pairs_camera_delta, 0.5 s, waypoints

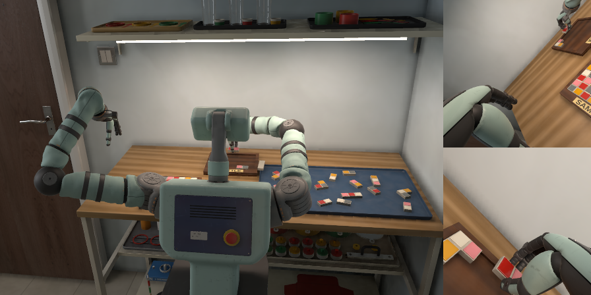R 53 3 1789, 7 85 53, 19 -53 82, 20, tips 13 23 105, 18 55 105, 3 57 105. L -396 -35 1443, 4 91 41, -15 41 -90, 81, tips 13 10 103, 18 -89 104, 3 -90 105. Base. Camera 1643, -3 -91 -41

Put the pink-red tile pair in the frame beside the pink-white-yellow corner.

R: position x=-25 y=+6 z=+14 rotation rx=+0.7 ry=-3.9 rz=-1.1 grip=-15 thumb thumb_x=+1 thumb_y=+10 thumb_z=-2 index index_x=+0 index_y=-8 index_z=-2 middle middle_x=+0 middle_y=-3 middle_z=-2 | L: position x=+0 y=+0 z=+0 rotation rx=+0.1 ry=+0.0 rz=+0.1 | base forward=+0 left=+1 turn_left=+0.0
